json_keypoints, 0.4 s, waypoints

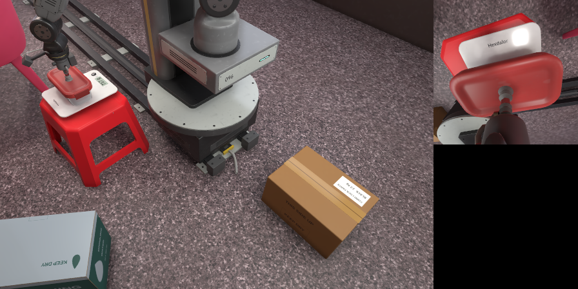R -237 -398 348, 0 0 -100, -100 -2 0, 40. Camera 697 -600 1011, -46 45 -77, 67 74 3
{"arm": {"points": [-237.1, -397.6, 467.5, -207.4, -397.4, 347.4, -267.4, -398.8, 347.6]}}

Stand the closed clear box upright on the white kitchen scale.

{"arm": {"points": [-236.9, -397.6, 465.2, -207.2, -397.4, 345.2, -267.1, -399.0, 345.3]}}
